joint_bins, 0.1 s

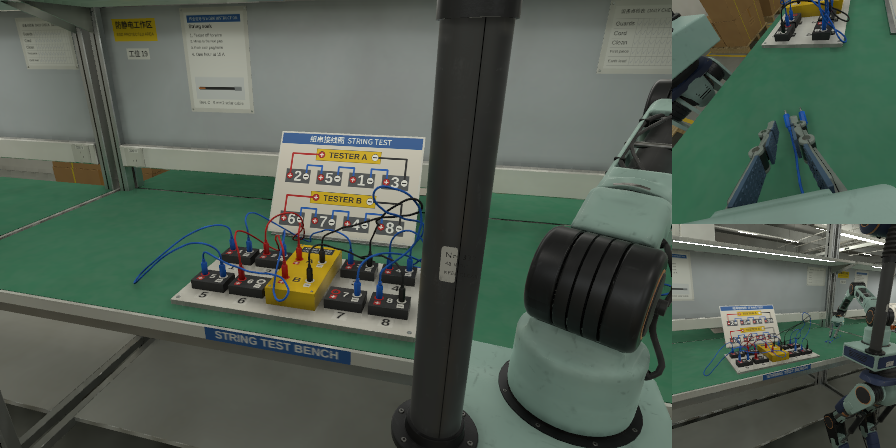R joints 22 61 -2 66 25 98 23, 485 -80 907, -44 62 -65, 81 58 0, 22. Torso joints 352. Base. Camera -438 103 1357, 86 34 -37, 37 -93 -1

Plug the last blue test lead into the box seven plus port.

127 128 129 134 129 122 127 41 128 128 128 128
